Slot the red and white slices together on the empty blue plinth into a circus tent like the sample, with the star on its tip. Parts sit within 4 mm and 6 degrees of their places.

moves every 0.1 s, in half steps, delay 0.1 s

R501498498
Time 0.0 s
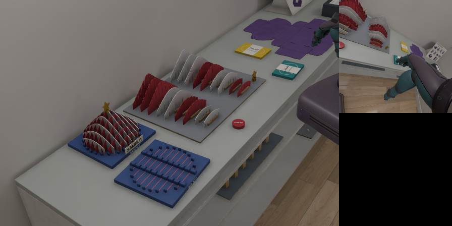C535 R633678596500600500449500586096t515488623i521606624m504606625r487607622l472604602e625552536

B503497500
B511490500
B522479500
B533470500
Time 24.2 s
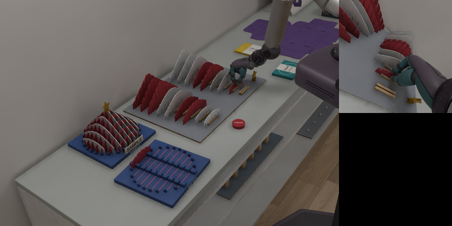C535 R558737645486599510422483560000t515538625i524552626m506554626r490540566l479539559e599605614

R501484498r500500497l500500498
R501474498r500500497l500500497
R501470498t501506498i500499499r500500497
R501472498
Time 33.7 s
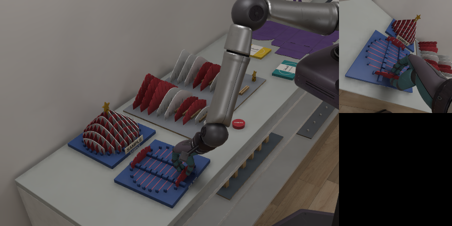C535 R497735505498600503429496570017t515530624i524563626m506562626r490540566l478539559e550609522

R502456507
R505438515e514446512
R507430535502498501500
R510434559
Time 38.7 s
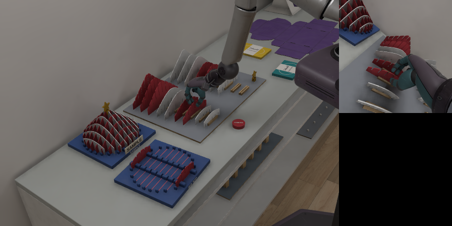C535 R510731599487599510421483559017t515530624i524563626m506562626r490540566l478539559e564599581

hold
Rt500504500i500495500m500494500
hold
Rt500504500i500494500m500494500
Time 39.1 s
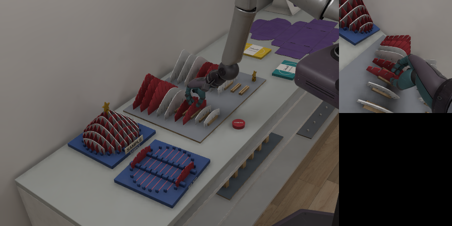C535 R510732599487599510421483559015t515531624i524562626m506561626r490540566l478539559e563600581

Rt500504500i500494500m500494500
Rt500504500i500494500m500494500
Rt500504500i500494499
Rt500504500
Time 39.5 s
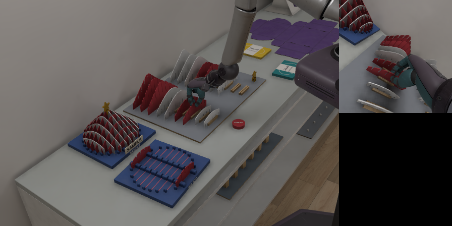C535 R510732599487599510421483559002t515536624i524554626m506553626r490540566l478539559e563600581

R501492498t500503499m500498498
R501484498t501504498i499498499m500497498r500500498l501500498
R503476500r500500497
R503472500r500500497l501500497
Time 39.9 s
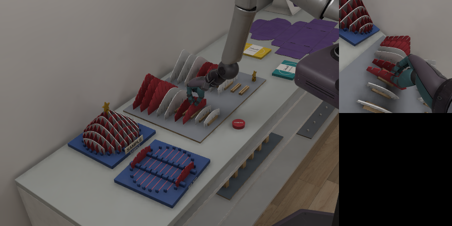C535 R510730599486599510421483559000t515537624i524551625m506551625r490540564l479539558e564599581

R503472500r500501498
R503476500
R503484500t500504499m500498499r500501498l500501499
R503490500
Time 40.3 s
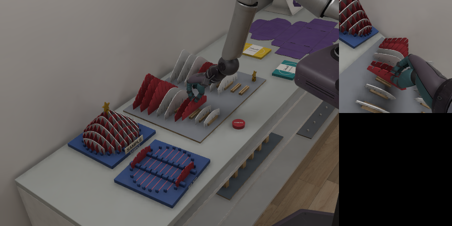C535 R510726599486599510421483559000t515537624i524552625m507551625r490541562l479539556e565595580

hold
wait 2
R501502498
R501502496
R493488484
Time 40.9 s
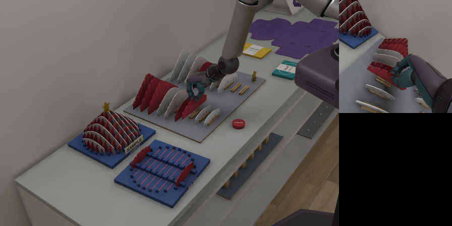C535 R510725599487599510421483559000t515537624i524552625m507551625r490541561l479540555e565594580

R482470469
R466458445501498498500
R451456422501496496500
R438462403501496493500
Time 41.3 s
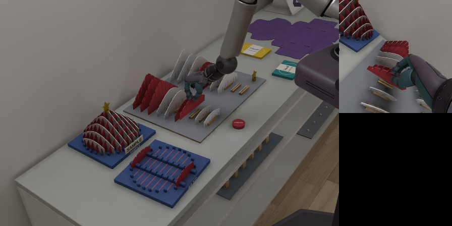C535 R507722594487599510421483559000t515537624i524552625m507551625r490541561l479540555e564592575

R432468395502496494500
R432474389501496496500e471492389
R432478389501496496500e476498390
R430480388500496494500e480504391
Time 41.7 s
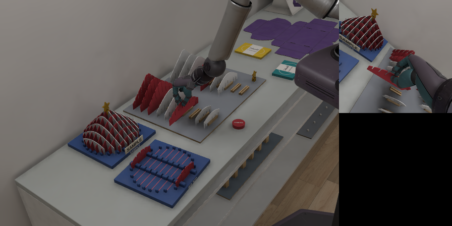C535 R497717580490599510419486557000t515537624i524552625m507551625r490541561l479540555e559588556

R430482388501494493500
R429484386501494493500
R430484388
R430490388501496496500
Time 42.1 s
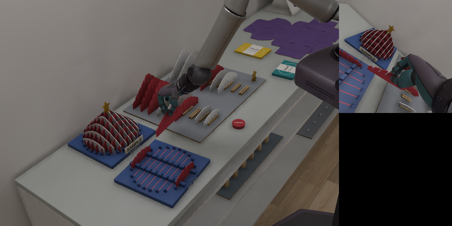C535 R483714558493599510417489555000t515537624i524552625m507551625r490541561l479540555e556589538

R432498389500496494500
R436510396500496494500
R443522407500496494500
R457536427
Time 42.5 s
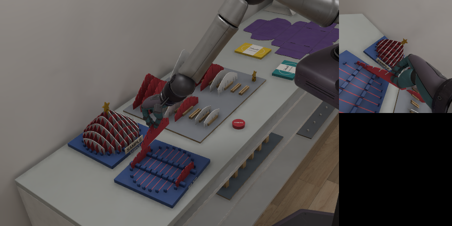C535 R472713541496599510416491553000t515537624i524552625m507551625r490541561l479540555e553595532

R472544450
R486540473
R495530488
R501516496i500499500
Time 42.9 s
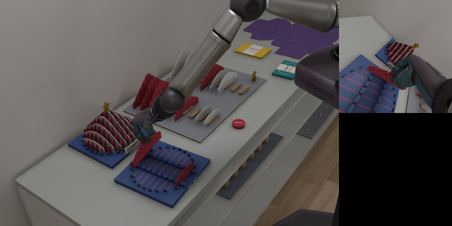C535 R465720529498599510415493552000t515537624i524552625m507551625r490541561l479540555e549606529

R501506498
hold
hold
hold
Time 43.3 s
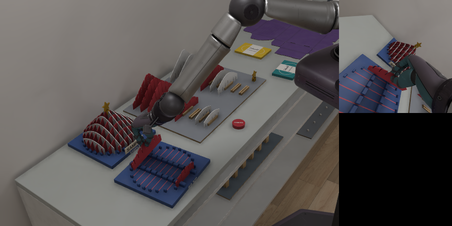C535 R464723528498599510415493552000t515537624i524552626m507551625r490541561l479540555e549608529

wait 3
R502504501495496503500
R503508503490494505500
R503510503
R503508500495498503500
